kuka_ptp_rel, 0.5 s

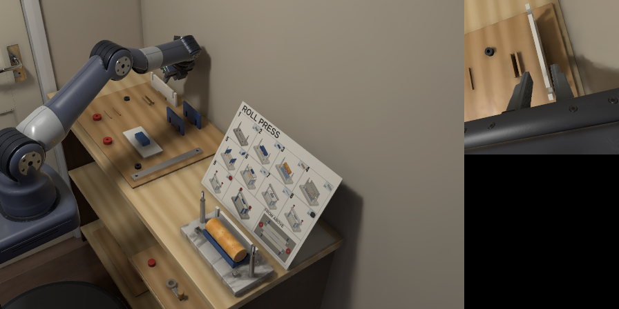R joints -14 73 27 36 73 -83, 714 286 121, 2 58 -82, 100 -4 0, 30. Torso joints 563. Base. Camera -165 -1126 1122, 50 59 -63, 78 -62 4

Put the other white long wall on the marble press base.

PTP_REL {A1 -1.73, A2 3.86, A3 -2.62, A4 0.10, A5 -1.99, A6 0.70}
